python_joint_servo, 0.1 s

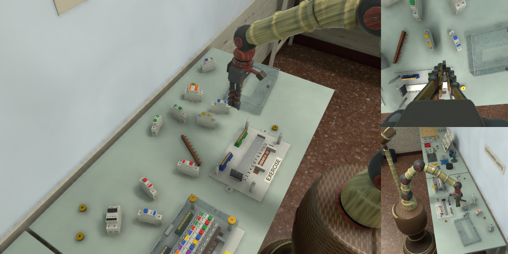R joints 28 9 27 93 0 50 -13, 529 -258 153, 2 -1 -100, -26 -97 0, 8. Torso joints 243. Base. Camera 390 632 975, 23 -63 -74, -94 -34 0
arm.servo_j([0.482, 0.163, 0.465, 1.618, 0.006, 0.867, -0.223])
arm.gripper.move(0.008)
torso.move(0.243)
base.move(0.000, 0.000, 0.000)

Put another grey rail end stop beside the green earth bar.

arm.servo_j([0.512, 0.031, 0.502, 1.766, 0.002, 0.831, -0.277])
arm.gripper.move(0.000)
